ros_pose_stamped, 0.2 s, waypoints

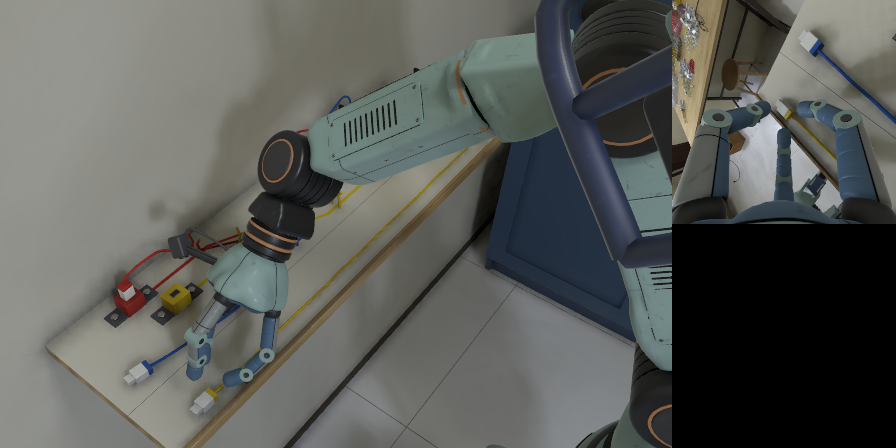R 435 252 44, 6 67 -74, -6 -73 -68, 35, tips 0 -26 147, 22 13 147, -22 13 147. Base. Camera 65 558 728, 39 -60 -70, -84 -55 0
pose: {position: {x: 0.4348, y: 0.2524, z: 0.0439}, orientation: {x: -0.931, y: 0.041, z: -0.018, w: 0.363}}
gripper: {position: 0.0351}
thumb: {thumb_x: 0.0000, thumb_y: -0.0258, thumb_z: 0.1467}
index: {index_x: 0.0218, index_y: 0.0129, index_z: 0.1466}
middle: {middle_x: -0.0220, middle_y: 0.0127, middle_z: 0.1467}
base: {forward: 0.0000, left: 0.0000, turn_left: 0.000}

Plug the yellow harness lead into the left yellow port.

pose: {position: {x: 0.4331, y: 0.2545, z: 0.0335}, orientation: {x: -0.939, y: 0.041, z: -0.018, w: 0.342}}
gripper: {position: 0.0070}
thumb: {thumb_x: 0.0000, thumb_y: -0.0118, thumb_z: 0.1417}
index: {index_x: 0.0048, index_y: 0.0029, index_z: 0.1386}
middle: {middle_x: -0.0050, middle_y: 0.0027, middle_z: 0.1387}
base: {forward: 0.0001, left: 0.0000, turn_left: 0.000}
